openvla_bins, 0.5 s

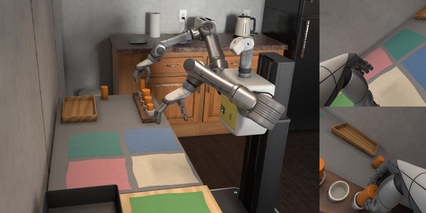R -113 -160 2315, -2 93 37, -100 0 -7, 29, tips 15 26 134, 26 71 136, 7 73 135, -11 47 60. L 50 51 1549, -3 93 38, 98 -6 21, 104, tips 9 10 133, 25 -112 135, 7 -113 135, -11 -113 131. Base. Camera 853, 3 -93 -38

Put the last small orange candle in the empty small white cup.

127 133 131 126 143 136 36 128 128 128 128 128 128 128 128 128 128 128 128 128 128 128 128 128 128 255 128 128 128 128 128 128 128 128 128 128 128 128 128 128 128
